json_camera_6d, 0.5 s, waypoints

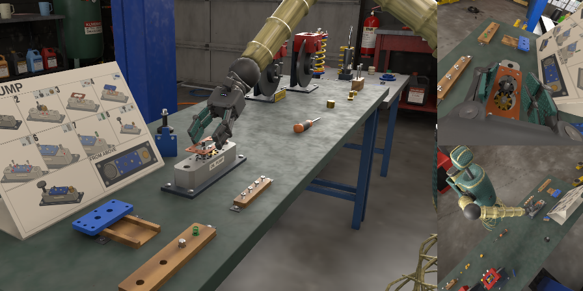R -30 -23 1042, -43 75 -50, -86 -18 47, 57. Camera 453, 0 -93 -36
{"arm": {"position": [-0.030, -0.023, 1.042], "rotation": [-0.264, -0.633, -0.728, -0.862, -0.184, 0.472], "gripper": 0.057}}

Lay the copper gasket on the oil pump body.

{"arm": {"position": [-0.030, -0.019, 1.044], "rotation": [-0.265, -0.633, -0.728, -0.862, -0.184, 0.473], "gripper": 0.052}}
